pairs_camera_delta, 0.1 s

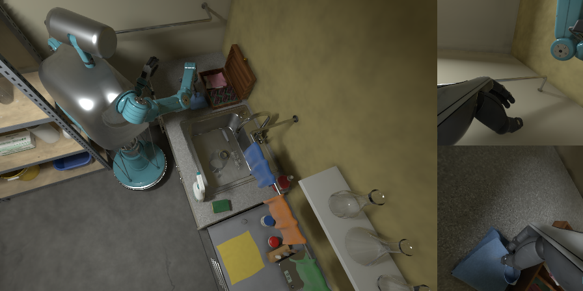R -162 -351 1497, 25 84 49, -26 -43 87, 0, tips 15 39 125, 22 51 126, 4 49 125. L -393 -523 1362, 45 -73 51, -20 47 86, 34, tips 15 -22 124, 21 -71 126, 4 -71 126. Base. Camera 1278, 15 -39 -91

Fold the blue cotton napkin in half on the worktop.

R: position x=+1 y=+2 z=-3 rotation rx=+0.0 ry=+0.0 rz=-0.1 grip=+22 thumb thumb_x=+1 thumb_y=-13 thumb_z=-1 index index_x=-1 index_y=+15 index_z=-1 middle middle_x=+0 middle_y=+17 middle_z=+0 | L: grip=-1 thumb thumb_x=+0 thumb_y=+0 thumb_z=+0 index index_x=+0 index_y=+0 index_z=+0 middle middle_x=+0 middle_y=+1 middle_z=+0 | base forward=+0 left=+0 turn_left=+0.0
